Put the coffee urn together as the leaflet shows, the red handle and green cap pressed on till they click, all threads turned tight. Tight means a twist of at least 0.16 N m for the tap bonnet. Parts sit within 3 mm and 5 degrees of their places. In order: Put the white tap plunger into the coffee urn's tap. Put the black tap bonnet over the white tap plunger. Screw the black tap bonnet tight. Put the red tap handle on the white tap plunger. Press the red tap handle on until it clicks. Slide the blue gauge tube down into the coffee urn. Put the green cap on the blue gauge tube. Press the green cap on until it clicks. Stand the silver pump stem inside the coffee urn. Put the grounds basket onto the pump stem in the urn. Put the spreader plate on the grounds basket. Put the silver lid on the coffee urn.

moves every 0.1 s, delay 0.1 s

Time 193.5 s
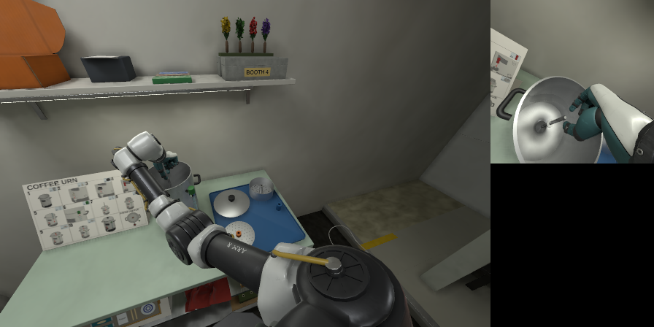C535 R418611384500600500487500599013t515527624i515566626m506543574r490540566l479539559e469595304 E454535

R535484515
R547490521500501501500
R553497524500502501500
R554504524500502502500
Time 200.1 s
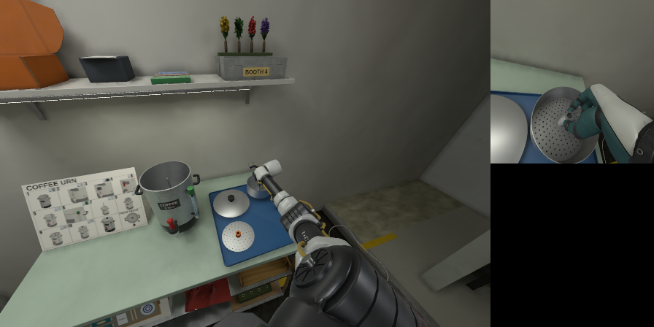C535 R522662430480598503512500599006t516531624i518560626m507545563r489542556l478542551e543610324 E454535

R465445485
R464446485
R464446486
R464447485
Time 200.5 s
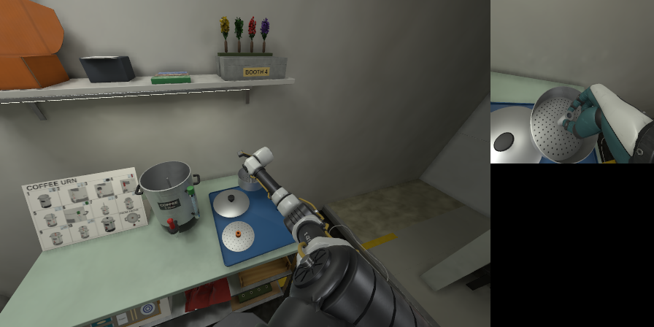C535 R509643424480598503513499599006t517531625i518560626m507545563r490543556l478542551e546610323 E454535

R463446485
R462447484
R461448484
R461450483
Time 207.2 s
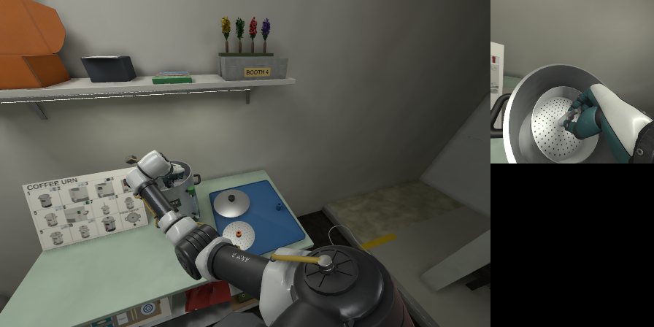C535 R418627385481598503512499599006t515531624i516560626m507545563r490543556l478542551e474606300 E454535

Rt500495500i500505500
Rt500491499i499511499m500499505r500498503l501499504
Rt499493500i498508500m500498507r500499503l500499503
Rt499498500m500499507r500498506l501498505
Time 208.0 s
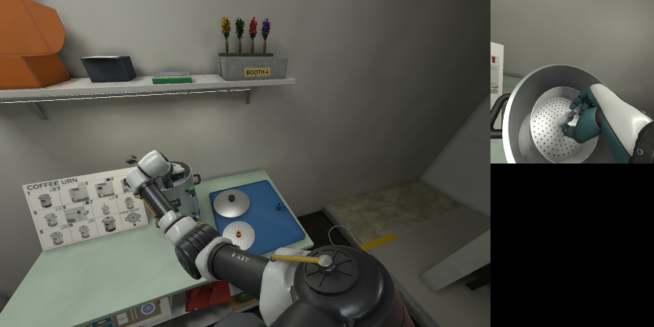C535 R418627385481598503512499599019t515523624i516571626m507543573r490541563l478539556e474606301 E454535

Rr500500502
Rl500500502
R500492498r500499501
R500481498
R500467498r500499501
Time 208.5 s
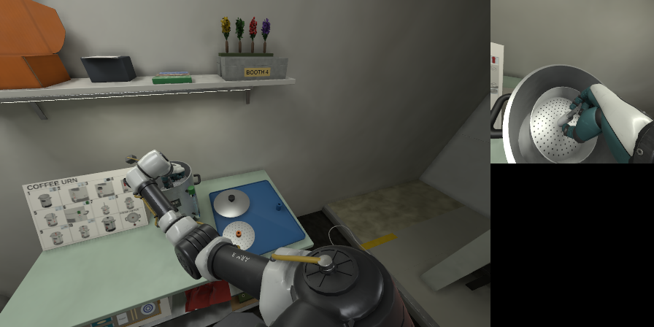C535 R419627385482598503512499599020t515523624i516571626m507544574r490541565l478539559e474606301 E454535

R500456498
R502455498t500498500i499502500
R505461498
R515472497
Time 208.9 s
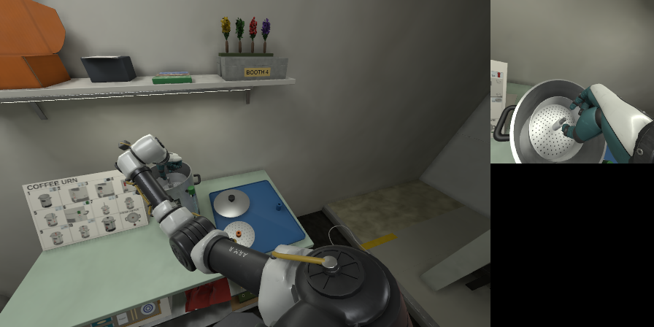C535 R419611385481598503512499599021t515522624i515572626m507544574r490540566l478539560e471600303 E454535

R530480496
R545488495500498499500
R556495493500497499500
R558502490500495498500
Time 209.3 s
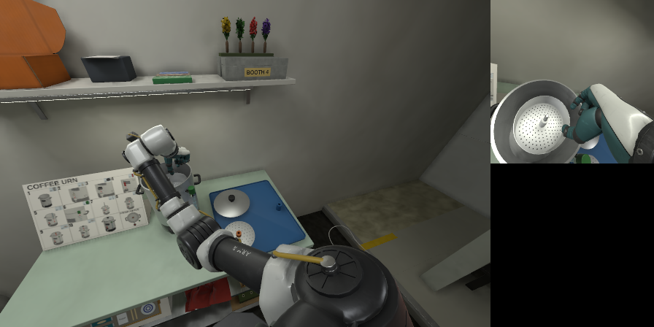C535 R431604384482598503511499599022t515521624i515573626m507544574r490540566l478539560e474603305 E454535

R557509488500494497500
R554518487500492496500
R549526486500491495500
R545535485500490495500
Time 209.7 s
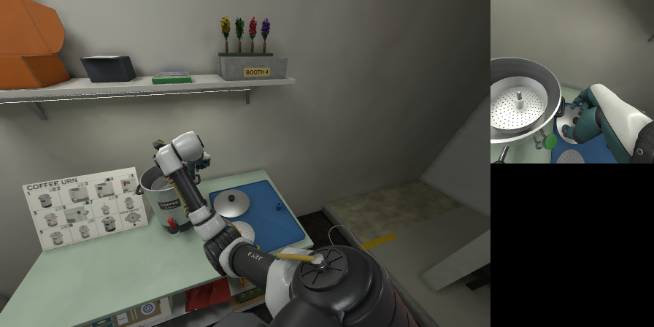C535 R452609380485599502502498600022t515521624i515573626m507544574r490540566l478539560e488615306 E454535

R540539484500490496500
R536544483500491496500
R532546483500491496500
R529548483500492496500
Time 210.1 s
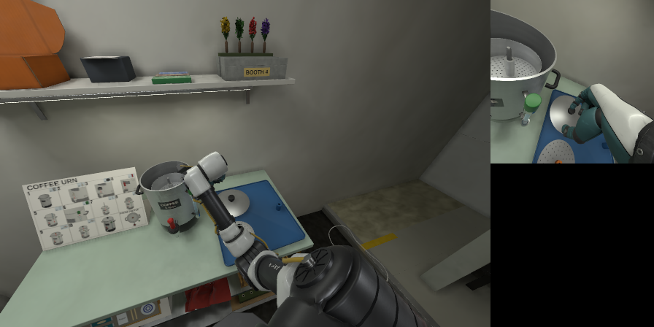C535 R466623375490599501491498600022t515521624i515573626m507544574r490540566l478539560e509628302 E454535

R528549483500492496500
R527550483500493497500
R526550483500493497500
R526551483500494497500
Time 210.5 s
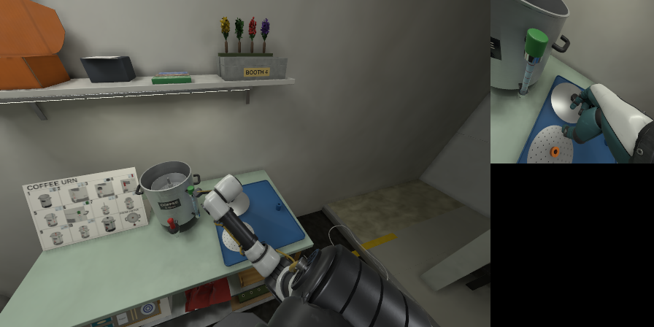C535 R478645369495600500479499598022t515521624i515573626m507544574r490540566l478539560e530635293 E454535

R526551483500494497500
R525549484500495498500
R524548485500496498500
R520541487500497499500
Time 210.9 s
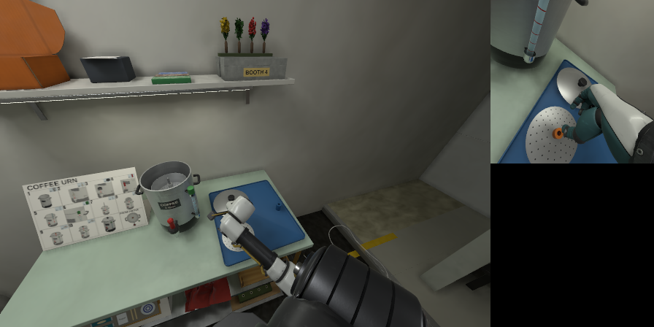C535 R488664363498600500472500596022t515521624i515573626m507544574r490540566l478539560e548636284 E454535

R515532490500498499500
R508519494
hold
R500501499
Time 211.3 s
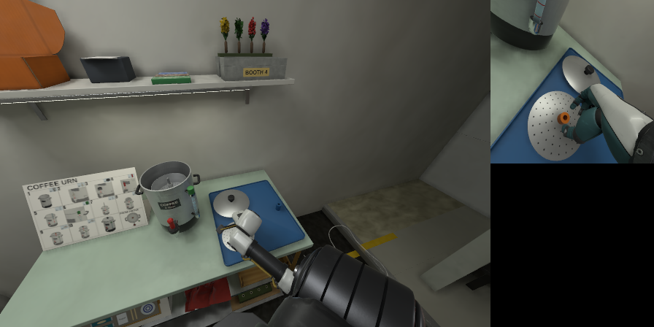C535 R494675360500600500470500595022t515521624i515573626m507544574r490540566l478539560e555635278 E454535

hold
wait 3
R498499500
hold
hold
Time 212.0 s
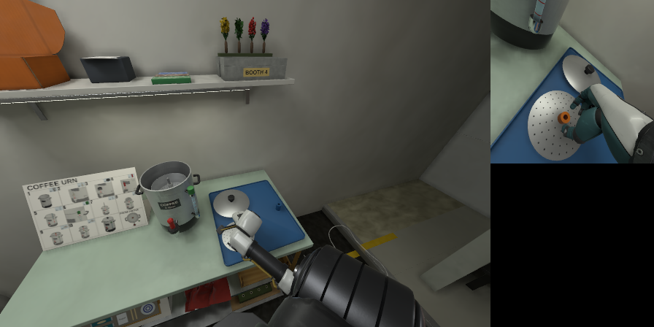C535 R494676360500600500470500595022t515521624i515573626m507544574r490540566l478539560e556635277 E454535

R499499500
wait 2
R500505500
R500512501
R500516500
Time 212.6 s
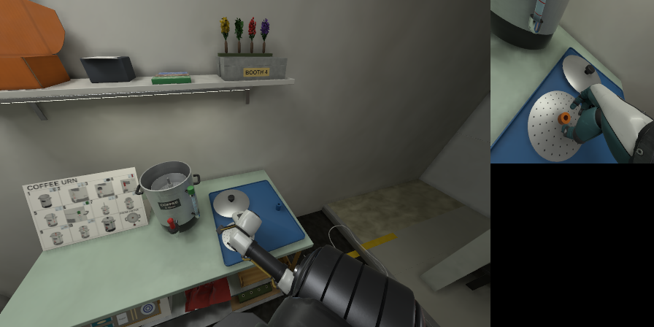C535 R494676360500600500470500595022t515521624i515573626m507544574r490540566l478539560e555636277 E454535

R499514500
R499508499
hold
hold
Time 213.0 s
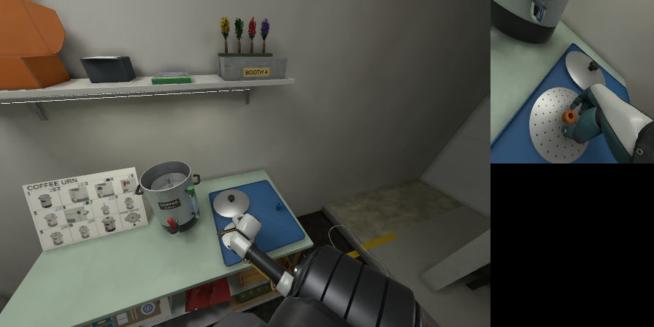C535 R494682360500600499470501595022t515521624i515573626m507544574r490540566l478539560e554636276 E454535

Rt500505500i500494500
hold
Rt500505500i500493500
Rt500504500i500493500
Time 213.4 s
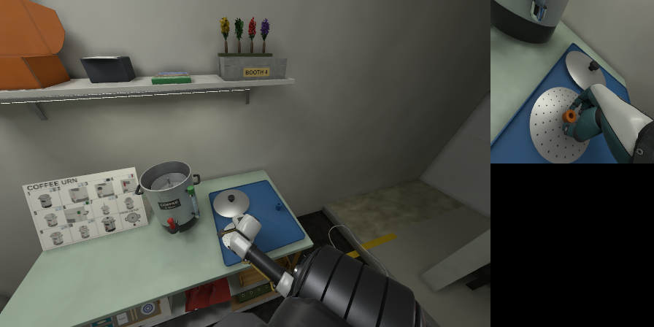C535 R494682360500600500470500595016t515525624i515568626m507544574r490540566l478539560e554636276 E454535

Rt500504500i501493500
Rt500501500i500497499
Rt501507498i502492497m500500499r500500499l501500499
Rt501514496i502486495m500500497r500500497l501500497
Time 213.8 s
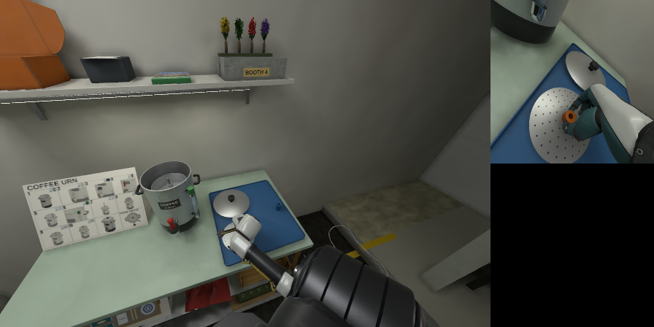C535 R494682360500600500470500595013t515526625i515564626m507544574r490540566l478539560e554636276 E454535

Rt502518495i503483494
Rm500500497r500500497l501500497
Rm500500497r500500497
Rm500500497r500500497l500500498
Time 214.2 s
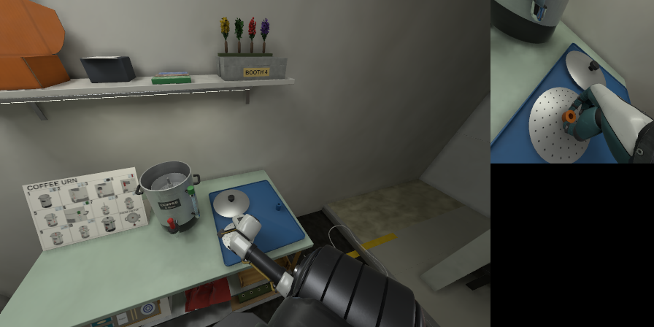C535 R494682360500600499470500595011t515528624i516562625m507544571r490540563l479539556e554636276 E454535

Rm500500497r500500497l500500498
hold
R499492500m500500497r500501497l500501498
R499481500
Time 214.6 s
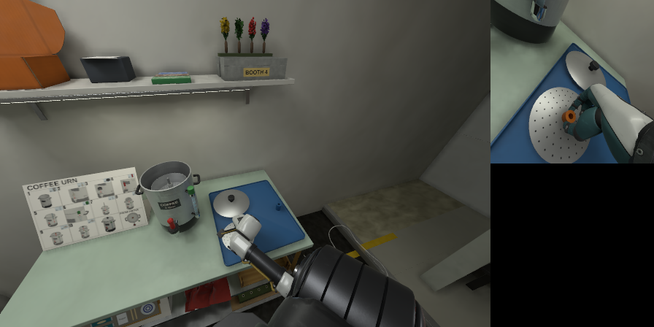C535 R494682360500600499470500595011t515528624i516562625m507544567r490540559l479539554e554636276 E454535

R498465502t503517495m500500497l500501498
R497452504
R494443507m500501498r500501499l500501499
R491440510
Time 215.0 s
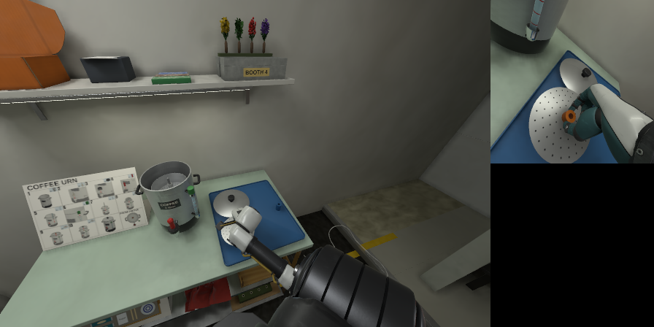C535 R493669361500600500470500595011t515528624i516562625m507544564r490541557l478541552e556635280 E454535

R487440513
R485441516r500501499
R483442518
R482442519
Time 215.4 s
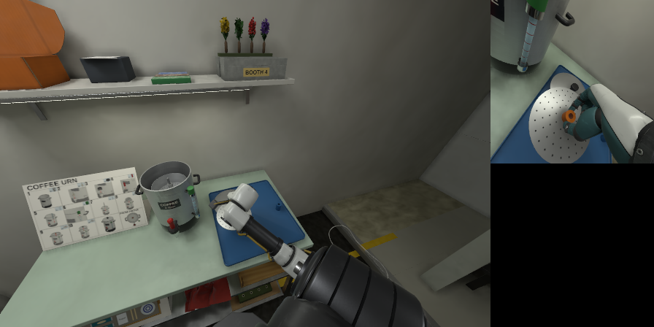C535 R489650365499600500470500595011t515528624i516562625m507545563r490542557l478541551e553631293 E454535

R480443520
R478444520
R476446520
R473447519
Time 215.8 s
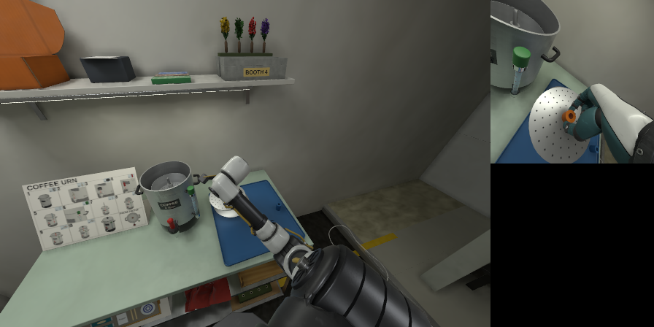C535 R481626374500600499470501595011t515528624i516562625m507545563r490542556l478541551e538627306 E454535

R468449517
R461452513501499500500
R454460509
R448469505
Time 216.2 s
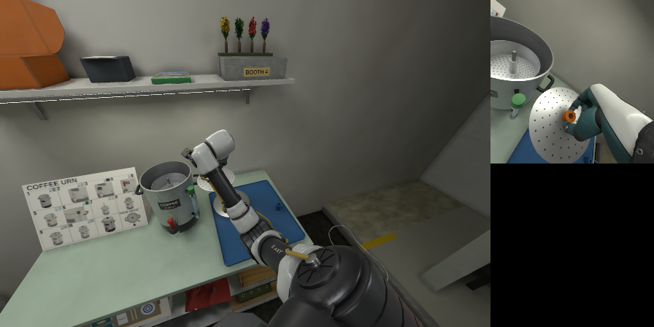C535 R471610380500600499470501595011t515528624i516562625m507545563r490542556l478541551e512619315 E454535

R443480502t504517495i502484495r499501500
R440487501
R439494501
R439498502
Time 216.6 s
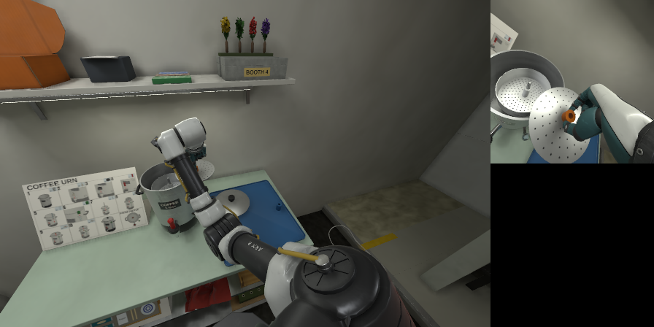C535 R447601382500600499469500595011t516528624i516563625m507545563r490543556l478542551e488609312 E454535

R440502503
R443505504
R451508505
R464512504
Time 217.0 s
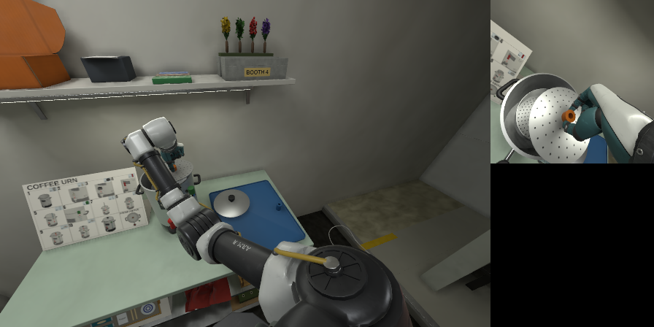C535 R425603384500600500469501595011t516528624i515563625m507545563r490543556l478542551e474599308 E454535

R479516503
R492520501
R499517499
R501509498
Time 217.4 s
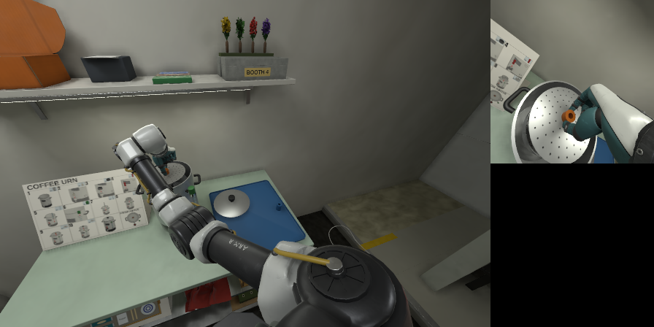C535 R417609385500600500469500595011t517528624i515563625m507545563r490543556l478542551e470595306 E454535

hold
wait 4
R501498498
hold
Rt501516495
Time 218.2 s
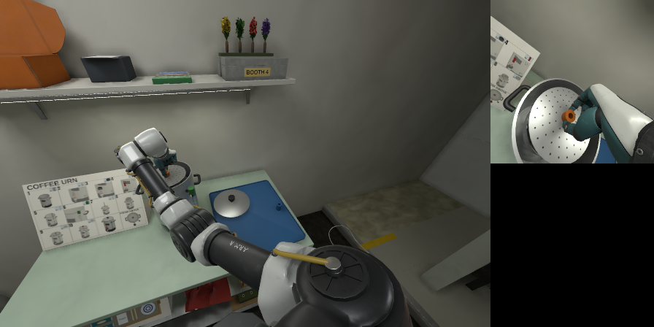C535 R417611385500600500469500595011t517528624i515563625m507545563r490543556l478542551e471597306 E454535

hold
hold
R501499498
R501502498
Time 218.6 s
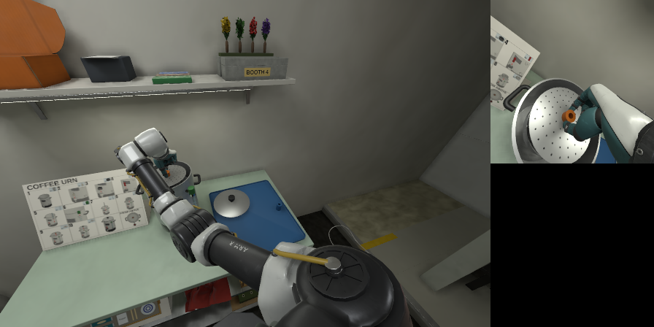C535 R417611385500600500469500595011t516528624i515563625m507545563r490543556l478542551e471597306 E454535

R501504497501500500500
R500504498
R500504498
R500504499
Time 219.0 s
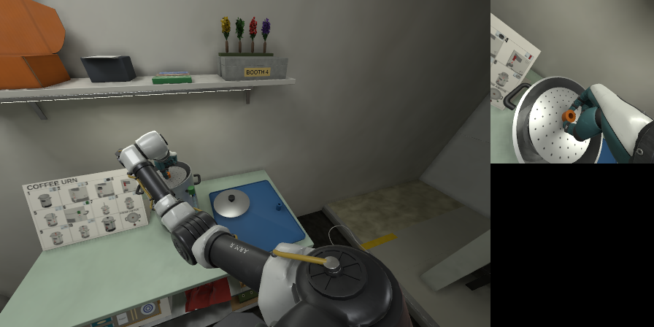C535 R418613385500600501469499595011t516528624i515563625m507545563r490543556l478542551e471598305 E454535

R501505498
R500504498
R500504498
R500504499
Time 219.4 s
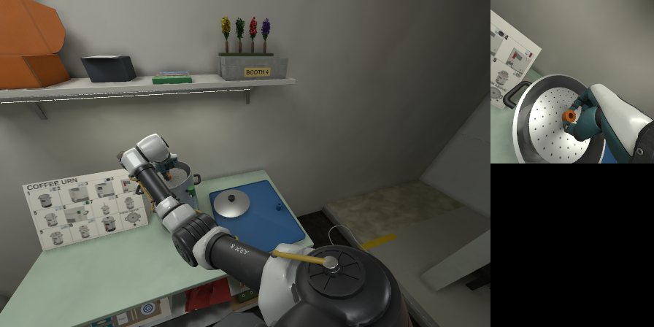C535 R418615385500600501469499595011t516528624i515563625m507545563r490543556l478542551e472600305 E454535

R500505499
R500505499
R500505498
R500504498
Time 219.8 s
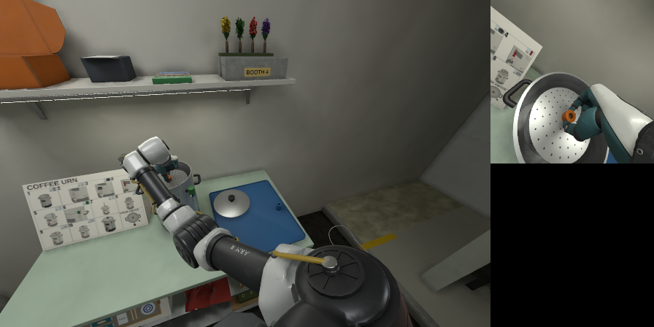C535 R418618385500600501469499595011t516528624i515563625m507545563r490543556l478542551e472601304 E454535

R500504498
R500504499
R500505499
R500505499
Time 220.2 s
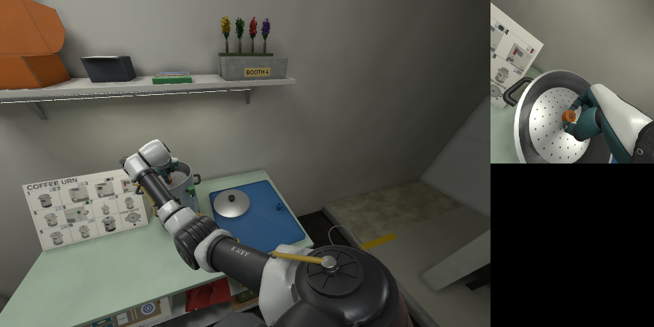C535 R418621385500600501469499595011t516528624i515563625m507545563r490543556l478542551e473602304 E454535

R501504498
R500498498
hold
hold
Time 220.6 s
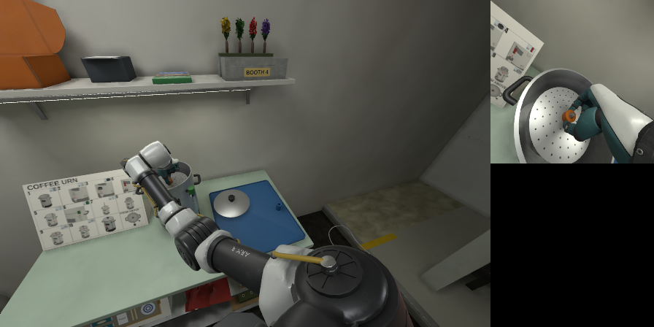C535 R417622385500600501469499595011t516528624i515563625m507545563r490543556l478542551e473602304 E454535

R500498499
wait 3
Rt501507498i501492498
Rt500499500i500501500
Rt500498500i500502500
Rt500496500i500504500
Rt500493500i500509500m500499503r500499502l500499501
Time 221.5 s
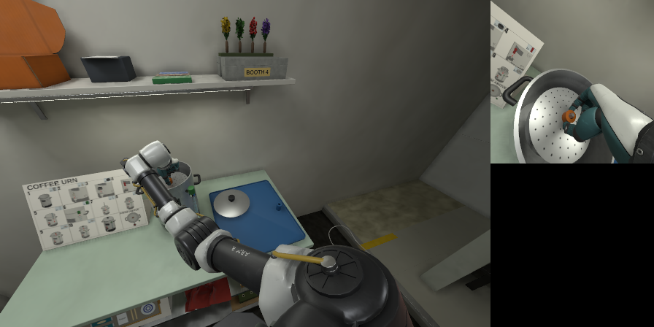C535 R417622385500600501469499595014t515526624i515565626m507545563r490543556l478542551e473602304 E454535

Rm500498507r501497504l501497503
Rt500498501i500505500m500498507r500498506l501498505
Ri500501500m499500506r500499503l501499503
Rt500501500m499500505r500500502l500500502
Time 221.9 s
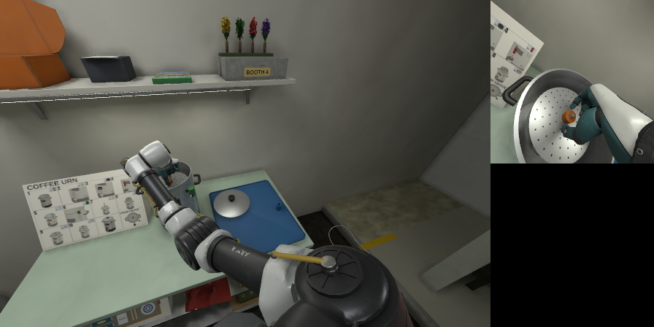C535 R418622385500600501469499595023t515520624i515573626m507543569r490540560l479539554e473602304 E454535

Rr500499503l500500502
Rm500500502
Rr500500502l501500502
Rr500501502l501500502
